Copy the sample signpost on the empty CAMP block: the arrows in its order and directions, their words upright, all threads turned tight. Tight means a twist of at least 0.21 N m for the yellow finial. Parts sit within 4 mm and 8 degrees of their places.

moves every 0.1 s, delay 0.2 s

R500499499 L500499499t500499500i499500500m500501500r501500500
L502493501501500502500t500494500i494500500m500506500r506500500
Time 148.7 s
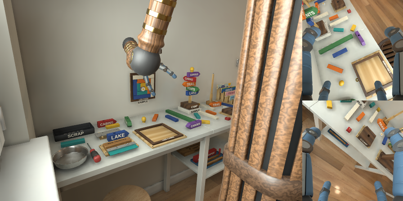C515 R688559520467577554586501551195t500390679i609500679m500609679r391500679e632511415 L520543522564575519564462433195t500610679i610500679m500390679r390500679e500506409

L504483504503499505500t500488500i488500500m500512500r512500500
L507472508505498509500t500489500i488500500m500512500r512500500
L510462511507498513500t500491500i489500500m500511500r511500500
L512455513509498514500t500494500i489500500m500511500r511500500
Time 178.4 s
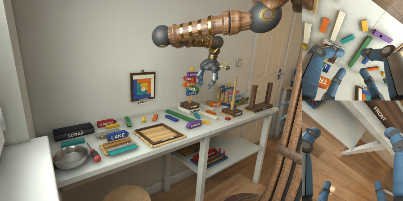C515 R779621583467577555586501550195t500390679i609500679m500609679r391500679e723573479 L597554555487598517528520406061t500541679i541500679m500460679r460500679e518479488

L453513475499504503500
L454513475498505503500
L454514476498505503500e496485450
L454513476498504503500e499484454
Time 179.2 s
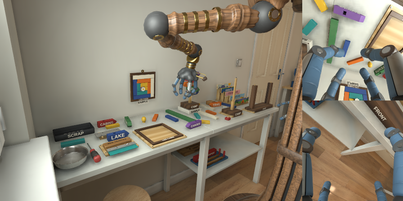C515 R779621583467577555587501550195t500390679i609500679m500609679r391500679e723573479 L552568533482597514511516402061t500541679i541500679m500460679r460500679e512471436

L454512476495505502500
L454513476495504502500e504486478
L454513476495504502500e503487485
L455513476494504502500e502489488
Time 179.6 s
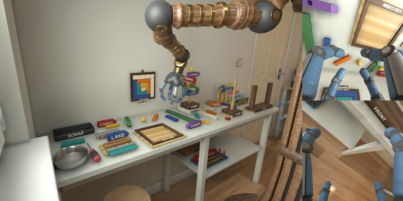C515 R779621583467577555587501550195t500390679i609500679m500609679r391500679e723573479 L534573523480597509504511401061t500541679i541500679m500460679r460500679e513466426

L455513476494504502500e503491492
Re500502500 L454512476494504502500e502492495
L454512477493504501500e501496496
L453511477493504501500e500496499
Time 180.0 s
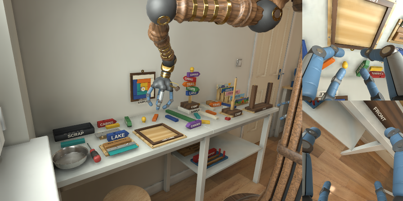C515 R779621583467577554587501550195t500390679i609500679m500609679r391500679e723574479 L510581511478597502497501400061t500541679i541500679m500460679r460500679e515461420

L455514476493504501500e499499503
L454512476493505502500e499500503
L454513476494505502500e499502504
L455513476494504501500
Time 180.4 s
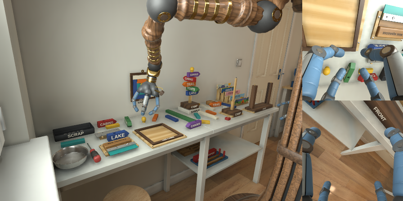C515 R779620583467577555587501550195t500390679i609500679m500609679r391500679e723573479 L489586501477597493490490401061t500541679i541500679m500460679r460500679e515460420

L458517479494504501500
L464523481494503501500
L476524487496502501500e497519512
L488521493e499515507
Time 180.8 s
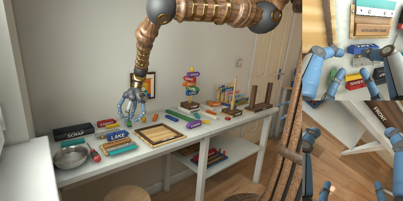C515 R779620583467577554587501550195t500390679i609500679m500609679r391500679e723574479 L472593492476596487484482403061t500541679i541500679m500460679r460500679e515462422

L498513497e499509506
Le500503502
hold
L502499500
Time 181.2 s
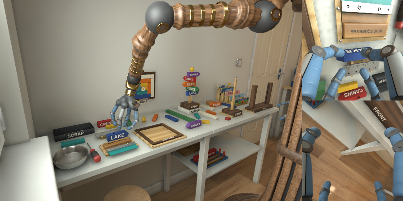C515 R779620583468577555587501550195t500390679i609500679m500609679r391500679e723572479 L464602488475596483483479404061t500541679i541500679m500460679r460500679e514468425

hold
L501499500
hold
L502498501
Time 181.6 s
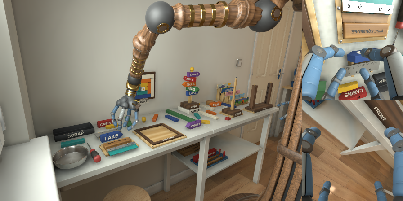C515 R779621583468577555587501550195t500390679i609500679m500609679r391500679e723572479 L464602488475595484483479404061t500541679i541500679m500460679r460500679e514469425

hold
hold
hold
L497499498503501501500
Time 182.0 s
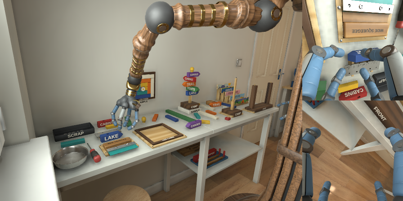C515 R779621583467577554587501550195t500390679i609500679m500609679r391500679e723572479 L465602488475595484483479404061t500541679i541500679m500460679r460500679e514469426

L493498495507502501500
L490498492511503501500
L489497491513503501500
L490498492511503501500
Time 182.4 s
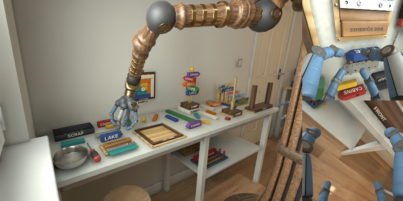C515 R779621583467577554587501550195t500390679i609500679m500609679r391500679e723572479 L462602488474596490481485403061t500541679i541500679m500460679r460500679e515469422

L493498494508502501500
L497498498
L500498500
hold
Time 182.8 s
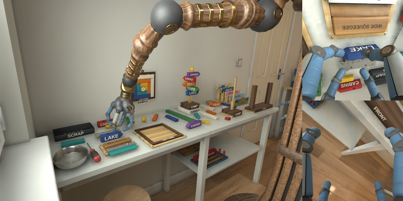C515 R779620583467577555587501550195t500390679i609500679m500609679r391500679e723572479 L458602485473596505478499403061t500541679i541500679m500460679r460500679e519471410

L501499499501500500500
hold
hold
L501507499t500497500i498500500m500503500r502500500
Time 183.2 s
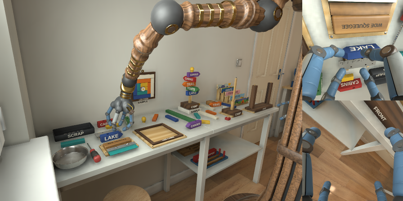C515 R779621583467577554587501550195t500390679i609500679m500609679r391500679e723572479 L458602485473596506478500403061t500541679i541500679m500460679r460500679e519471410

L500515498500499501500t500497499i497500499m500504499r503500499
L499518499t500494498i492500498m500509497r508500498
L499515499t500499500i499500500m500502500r501500500
L500513499t500497499i497500499m500504499r503500499e499509505
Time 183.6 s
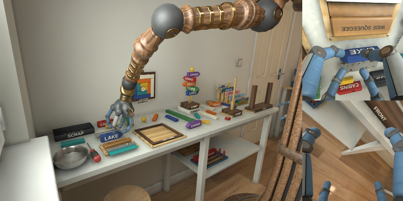C515 R779621583467577554587501550195t500390679i609500679m500609679r391500679e723572479 L457607485472596506479500402054t500537678i537500678m500464678r463500678e519475410

L501509499t500502501i502500501m500496501r498500501e498506506
L501503500m500497501
hold
L501499500
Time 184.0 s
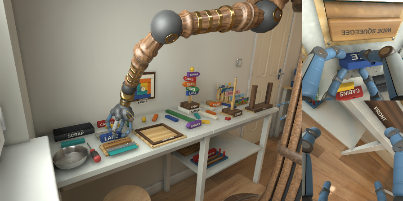C515 R779620583468577554587501550195t500390679i609500679m500609679r391500679e723573479 L457612485472596506478500402054t500537679i537500678m500464678r463500678e519478412

hold
Lt500497500i498500500m500503500r502500500
Lt500495500i496500500m500505500r504500500
Lt500495500m500505500
Lt500495500i496500500m500505500r504500500
Lt500495500i496500500m500505500r504500500
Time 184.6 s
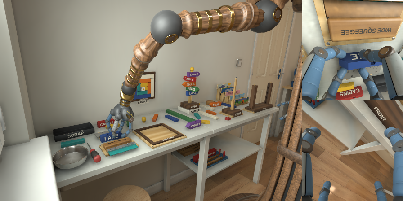C515 R779621583467577555587501550195t500390679i609500679m500609679r391500679e723573479 L457612485472596506478500402051t500535679i536500678m500465679r464500678e519478412

Lt500495500i496500500m500505500r504500500
Lt500500499i496500500m500501500r499500500
Lt500498498i497500498m501504497r504500498
Lt500495497i493500497m501509496r509501496
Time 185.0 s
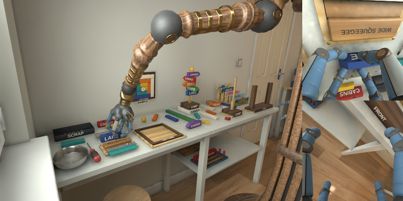C515 R779621583467577555587501550195t500390679i609500679m500609679r391500679e723573479 L457612485472596506478500402040t500529679i531500679m499470680r468500679e519478412

Lt500492497i491499496m501511495r512501495
L501497499r509501496
L501487499i493497497m502507497r507503497
L503475500m503507497r507504497
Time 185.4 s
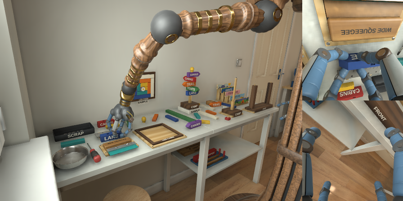C515 R779621583467577554587501550195t500390679i609500679m500609679r391500679e723573479 L457612485472596506478500402036t500528678i529502678m499473678r471499677e519478412

L509464504i494496497m504507497r507505497
L519459508r507506497e499470496
L531464515499500499500
L543475521
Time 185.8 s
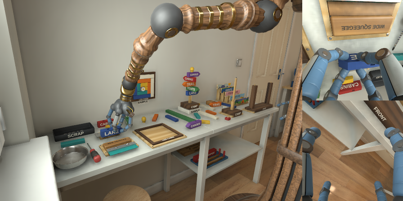C515 R779621583468577555587501550195t500390679i609500679m500609679r391500679e723572479 L459600486472596506479500402034t500528678i528502677m498473677r471498677e519468409

L548482524499500499500
L549484524i494495497m505507497r507507497e497490509
L549484524499499499500
L549483524
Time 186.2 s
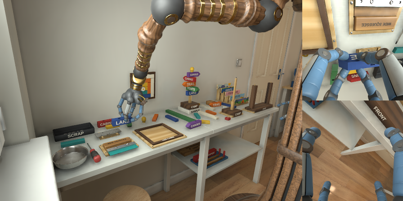C515 R779621583468577555587501550195t500390679i609500679m500609679r391500679e723572479 L474591494472596505478499402034t500528678i528502677m498474677r471498677e519463409

L549483525499500499500
L549484524499500498500i494494497m506506497r507507497e493494522
Re500502500 L549484524499500498500
L548484524499500499500
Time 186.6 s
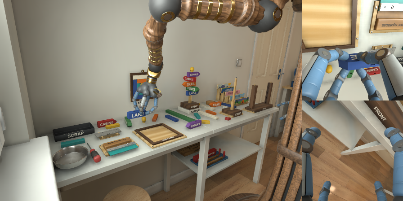C515 R779621583468577554587501550195t500390679i609500679m500609679r391500679e723572479 L495584505473596503479498402034t500528678i528501677m498474677r471499677e517460414

L549484524499500499500
L549482524499500499500e493501531
L549483523i494493497m507507497e493499535
Re500500500 L548484524499500499500e494501539
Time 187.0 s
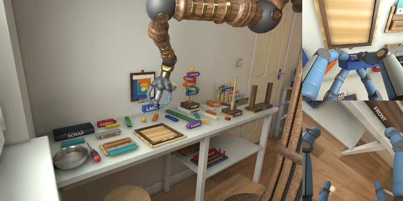C515 R779621583468577554587501550195t500390679i609500679m500609679r391500679e723573479 L516577515474597502479497402035t500528678i528501677m498473677r471499677e514459425

L548484524499499499500e495504541
L549484524499499499500e496504543
L548482524499500499500
L549484524
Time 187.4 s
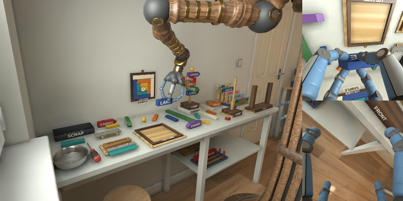C515 R779621583468577554587501550195t500390679i609500679m500609679r391500679e723573479 L540569527475597500480495402035t500528678i528501677m498473677r471499677e511460446

Re500501500 L549484524499500499500e503505553
L549484524e506503554
L548484524499500499500e510504555
L548483524499500499500e512504555
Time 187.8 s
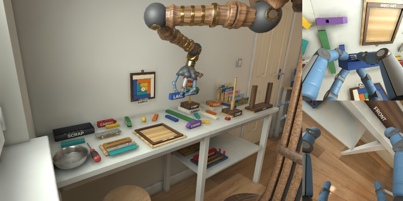C515 R779621583468577554587501550195t500390679i609500679m500609679r391500679e723573479 L558563537476597499481494402035t500528678i528501677m498473677r471499677e511462462

L548483524499500499500e515502556
L549484523499500499500e519502556
L549484523499500499500e521501554
L548484523e524501552
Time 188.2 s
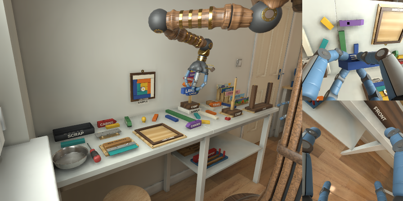C515 R779621583468577554587501550195t500390679i609500679m500609679r391500679e722573479 L579556548477597497481493402035t500528678i528501677m498473677r471499677e516462486

L548483523499500499500e528501551
L548483523e530500549
L548484524499499499500e532498547
Re500499500 L547484524e535497544
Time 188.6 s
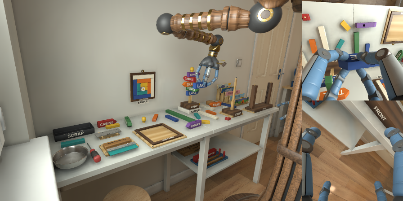C515 R779621583468577554587501550195t500390679i609500679m500609679r391500679e722573479 L600549558478597496481491402035t500528678i528501677m498473677r471499677e527463510

Re500501500 L547484523e536497541
L548484523500500499500e539496539
Re501502501 L548483523499500499500e539496536
L547484523e540497533
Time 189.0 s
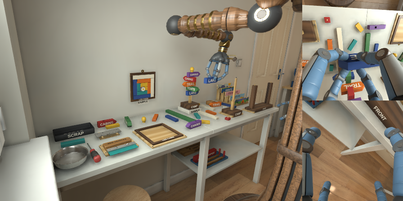C515 R779621583468577554587501550195t500390679i609500679m500609679r391500679e722572478 L621542569479598494482490402035t500528678i528501677m498473677r471499677e543461529

Re500503501 L547484522500500499500e541496530
L547483522500500499500e543493528
L547484523500500499500e543497525
L546484523500500499500e545496523
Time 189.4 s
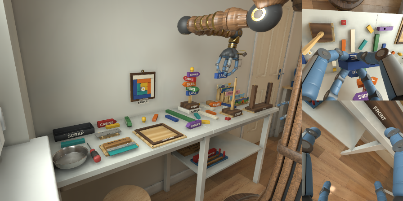C515 R779621583467577554587501550195t500390679i609500679m500609679r391500679e722572479 L642535580480598492482489402035t500528678i528501677m498473677r471499677e561459545

L544490521e545496520
L542493520500500499500e543498517
L532500515e533504512
L521504510e521505507
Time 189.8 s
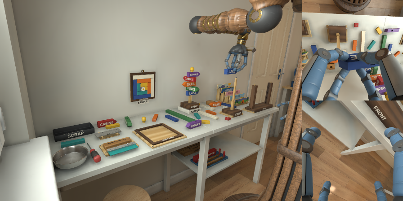C515 R780621583467577554587501550195t500390679i609500679m500609679r391500679e722573479 L666529591480598491482487402035t500528678i528501677m498473677r471499677e586457557

L509504504t499493497m508507497e510502503
Le503501501
hold
hold
